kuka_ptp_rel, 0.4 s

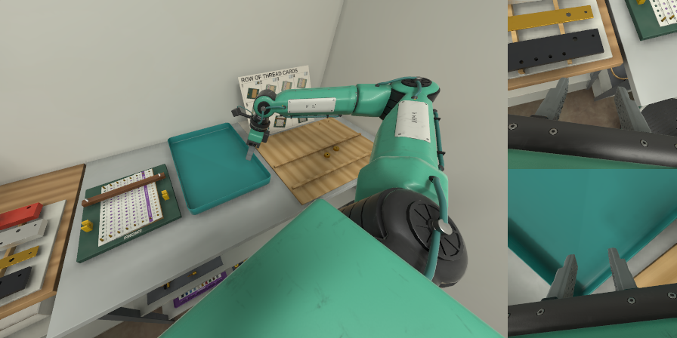R joints 109 74 -114 115 -82 68 -4, 520 -362 897, 13 23 -96, 67 -74 -9, 40. L joints 64 101 -70 126 -81 45 -13, 467 433 933, 50 -35 -79, -57 -82 0, 60. Torso joints 553. Base. Head -39 46. Camera 115 -51 1344, 53 -44 -72, -63 -77 0

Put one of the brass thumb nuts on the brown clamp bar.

R: PTP_REL {A1 0.33, A2 12.92, A3 2.51, A4 -1.57, A5 -2.87, A6 9.00, A7 -4.54}
L: PTP_REL {A1 -0.01, A2 -0.05, A3 0.01, A4 -0.04, A5 -0.02, A6 0.02, A7 0.02}
